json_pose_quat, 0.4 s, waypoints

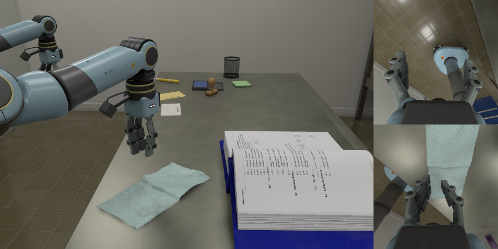R 359 -424 99, -1 0 -100, 4 -100 0, 22. L 501 241 93, 0 0 -100, 0 -100 0, 104. Camera -109 -965 478, 69 60 -40, 65 -76 0
{"right": {"position": [0.359, -0.424, 0.099], "rotation": [0.001, 1.000, 0.018, -0.003], "gripper": 0.022}, "left": {"position": [0.501, 0.241, 0.093], "rotation": [0.000, -1.000, 0.000, 0.000], "gripper": 0.104}}

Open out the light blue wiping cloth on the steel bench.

{"right": {"position": [0.361, -0.417, 0.008], "rotation": [-0.002, 1.000, 0.004, -0.003], "gripper": 0.012}, "left": {"position": [0.500, 0.241, 0.092]}}
